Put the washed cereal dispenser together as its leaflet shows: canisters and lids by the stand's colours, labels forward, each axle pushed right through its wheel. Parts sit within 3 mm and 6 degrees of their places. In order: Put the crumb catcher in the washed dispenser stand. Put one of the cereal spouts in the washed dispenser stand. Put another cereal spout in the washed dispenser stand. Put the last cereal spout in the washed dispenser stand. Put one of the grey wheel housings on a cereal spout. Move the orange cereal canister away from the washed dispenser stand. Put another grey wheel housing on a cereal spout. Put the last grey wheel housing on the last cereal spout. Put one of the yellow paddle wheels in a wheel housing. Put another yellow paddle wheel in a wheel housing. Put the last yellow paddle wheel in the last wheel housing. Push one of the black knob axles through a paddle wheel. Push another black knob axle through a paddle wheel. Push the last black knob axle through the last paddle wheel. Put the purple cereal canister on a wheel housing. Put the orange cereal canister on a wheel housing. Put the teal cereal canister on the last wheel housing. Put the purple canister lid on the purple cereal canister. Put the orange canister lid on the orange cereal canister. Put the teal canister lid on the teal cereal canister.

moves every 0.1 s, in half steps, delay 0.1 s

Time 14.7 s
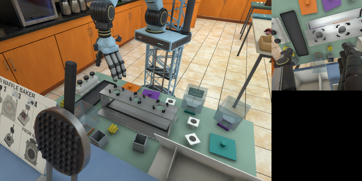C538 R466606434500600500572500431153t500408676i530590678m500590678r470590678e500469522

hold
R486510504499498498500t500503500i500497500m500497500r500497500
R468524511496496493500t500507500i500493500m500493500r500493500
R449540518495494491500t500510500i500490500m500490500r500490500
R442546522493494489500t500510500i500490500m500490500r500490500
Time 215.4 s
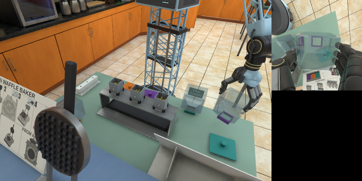C538 R627623405500600499559499419115t500430677i530568679m500568678r470568678e602466477

R413412501502522501500
R407418502502524501500
R400426504501524502500
R396432507501524502500
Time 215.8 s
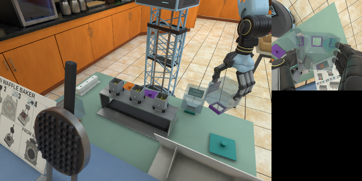C538 R608607405500600499545499411115t500430677i530568679m500568678r470568678e593450479

R393438510502524501500
R391442511502524499500
R388448514500524500500
R386452516501524502500e452452515
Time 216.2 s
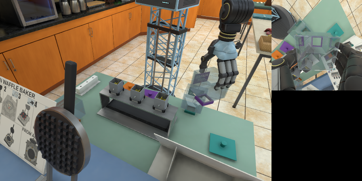C538 R586595407500600499529499404115t500430677i530568679m500568678r470568678e581437482

R387458520502526501500e456458514
R385462521502526501500
R384468523500526500500
R383472525500526500500
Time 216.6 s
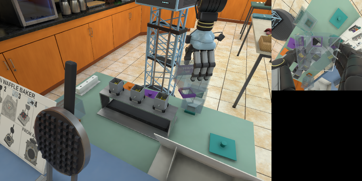C538 R566588411500600500514500401115t500430677i530568679m500568678r470568678e573431484

R384476529502526499500
R383478527502526501500
R382484530501526502500e452482507
R382486532501526502500e452484505
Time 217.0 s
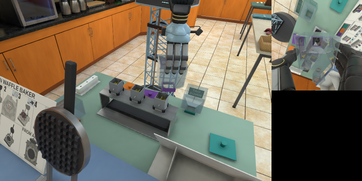C538 R541584416500600500495500400115t500430677i530568679m500568678r470568678e561424485

R383490536500526500500e447488504
R383494536500526500500
R384496538500524500500
R386498537501524502500
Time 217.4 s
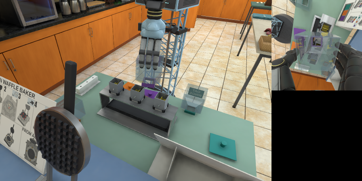C538 R514583424500600500475500403115t500430677i530568679m500568678r470568678e546421487

R384500540501524502500
R385504541502524499500
R385504541500522500500
R387504541500520500500e441508497
